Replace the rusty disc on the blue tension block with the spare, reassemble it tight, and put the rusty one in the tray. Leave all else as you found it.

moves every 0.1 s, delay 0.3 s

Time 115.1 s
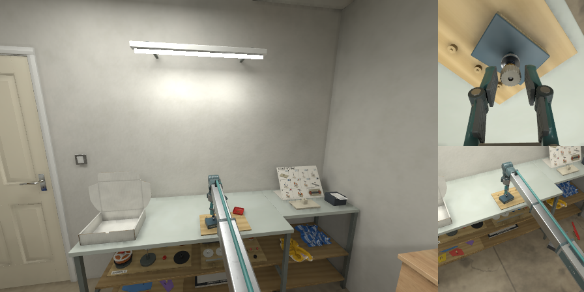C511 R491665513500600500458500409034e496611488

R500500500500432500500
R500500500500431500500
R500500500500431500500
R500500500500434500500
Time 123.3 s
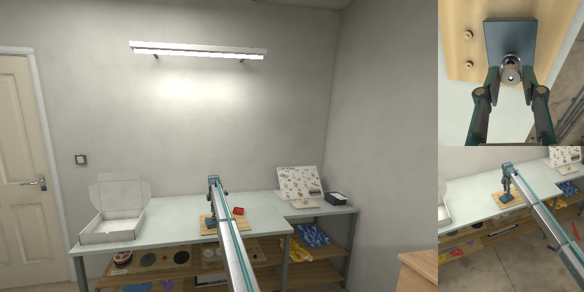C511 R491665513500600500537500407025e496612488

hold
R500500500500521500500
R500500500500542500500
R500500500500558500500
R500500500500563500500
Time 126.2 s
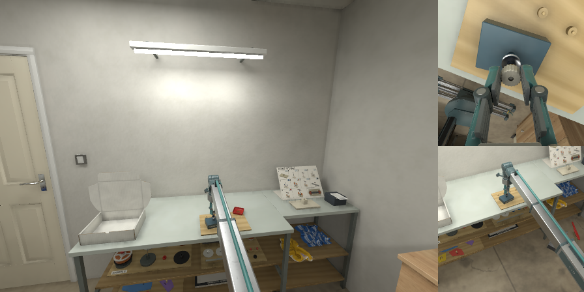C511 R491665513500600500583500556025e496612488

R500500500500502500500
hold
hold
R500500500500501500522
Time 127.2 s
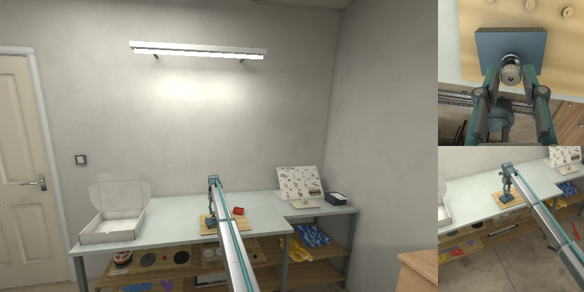C511 R491665513500600500593500537035e496612488

hold
R500499500
R500496500
R500492500
R500485500
R500479499500500500524
R501472493
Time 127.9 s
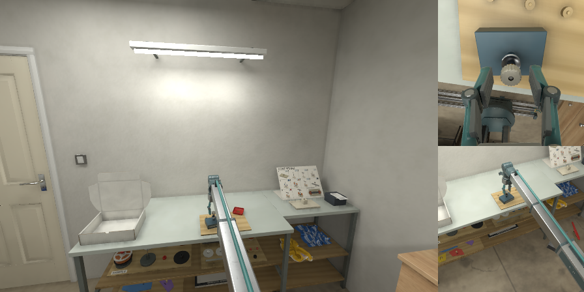C511 R491665513500600500593500537046e496611488

R502466485
R504462473
R506462464
R507463458
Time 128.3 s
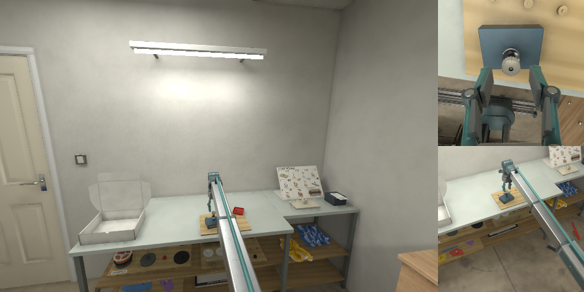C511 R492659512500600500593500537047e496606488

R508468458
R506474465
R505482473
R502490485
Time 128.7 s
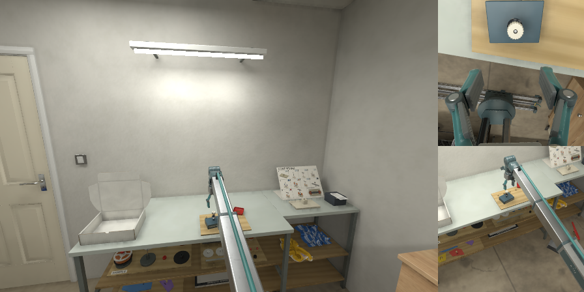C511 R493646501500600500593500537070e498594477

R501496493
hold
hold
hold
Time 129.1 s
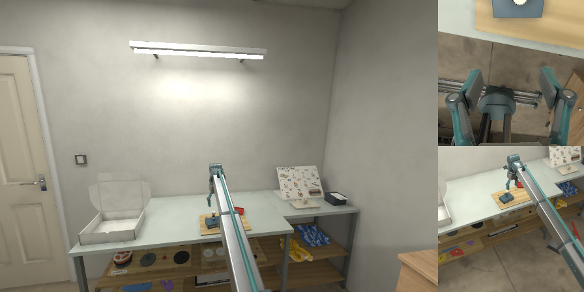C511 R495638491500600500593500537070e499588467

hold
hold
hold
hold
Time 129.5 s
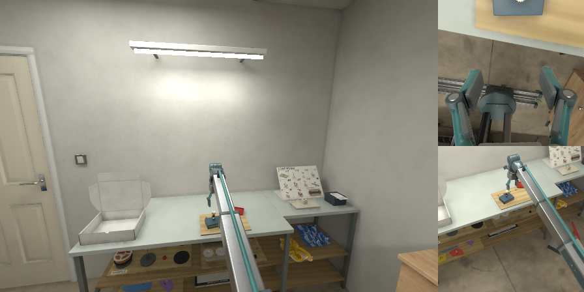C511 R495638490500600500593500537070e499587467

hold
hold
hold
hold
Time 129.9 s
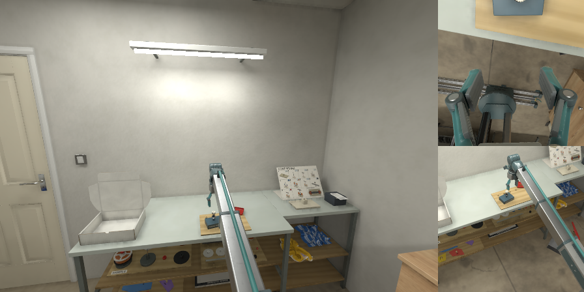C511 R495638490500600500593500537070e499587467

done
